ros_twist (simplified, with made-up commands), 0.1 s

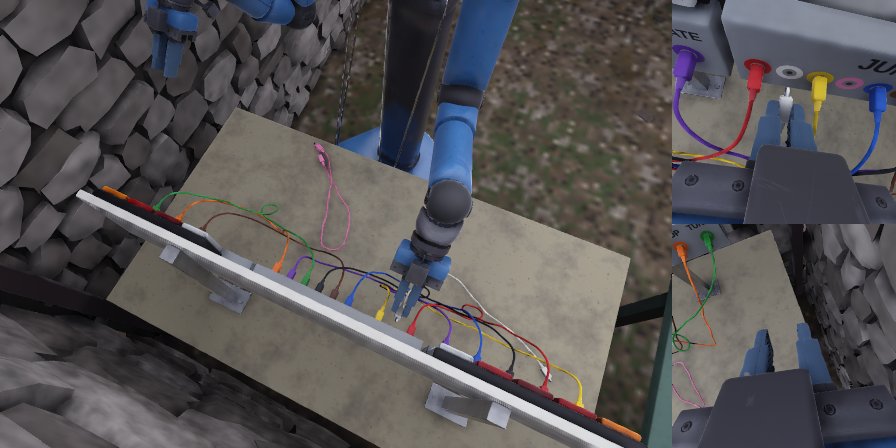R 466 -301 385, 67 0 -74, 0 -100 0, 26. L 577 378 261, 71 13 -69, 18 -98 0, 12. Base. Camera 743 393 1042, -27 -26 -93, -59 81 -5

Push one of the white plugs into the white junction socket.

right_twist: {linear: {x: 0.000, y: 0.000, z: 0.000}, angular: {x: 0.00, y: 0.00, z: 0.00}}
right_gripper: {position: 0.026}
left_twist: {linear: {x: 0.008, y: 0.002, z: 0.002}, angular: {x: -0.05, y: 0.27, z: 0.00}}
left_gripper: {position: 0.000}
cmd_vel: {linear: {x: 0.000, y: 0.000}, angular: {z: 0.00}}
